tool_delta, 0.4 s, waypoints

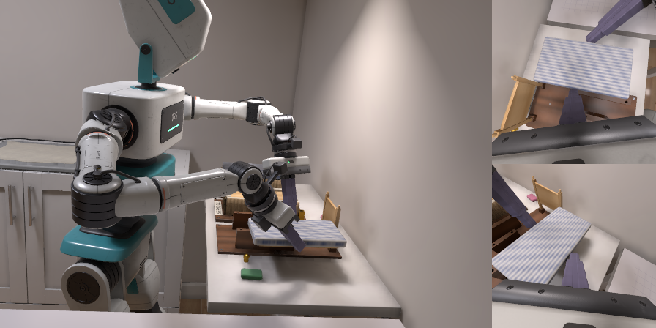R 174 467 989, 58 72 37, 55 -1 -84, 0. L 173 462 1149, 19 92 -35, -90 1 -44, 0. Base. Camera 1473, 3 27 96, 100 -10 0

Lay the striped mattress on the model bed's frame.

R534378495501500500500 L402495428498500500501 B500500500
